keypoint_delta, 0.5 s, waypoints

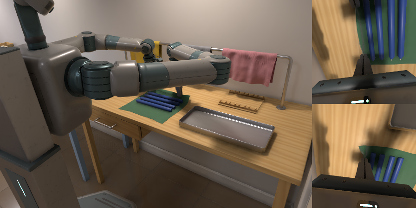R 89 579 1160, 7 99 10, -59 12 -80, 2. L -53 578 1265, 7 99 10, -60 12 -79, 2. Base. Camera 1419, -4 48 88, 100 8 0

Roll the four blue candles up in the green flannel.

R466487453528485538524496533 L465487454524495531528485536
